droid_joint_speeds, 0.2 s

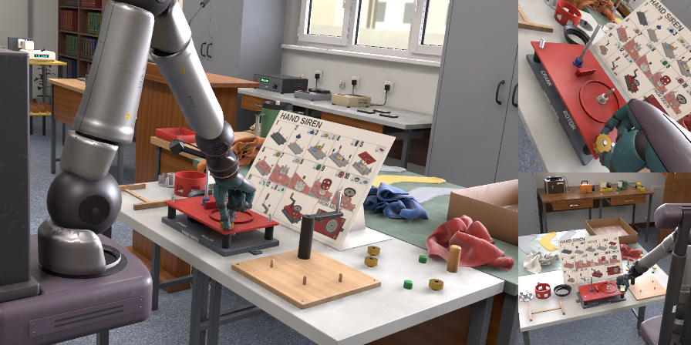R joints 7 14 23 127 35 6 -48, 449 142 61, 0 0 -100, 88 47 0, 9, tips 4 30 122, 15 64 124, 7 45 63, -10 43 56, -22 42 51. Torso joints 590. Base. Camera -333 -917 489, 61 75 -23, 78 -62 8

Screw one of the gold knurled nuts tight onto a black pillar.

[-0.01, 0.00, -0.01, 0.00, 0.00, 0.00, 0.00, 0.90, -0.045, -0.094, 0.028, -0.011, 0.091, 0.028, 0.000, 0.000, 0.000, 0.000, 0.000, 0.000, 0.000, 0.000, 0.000, 0.000, 0.000, 0.000, 0.00]
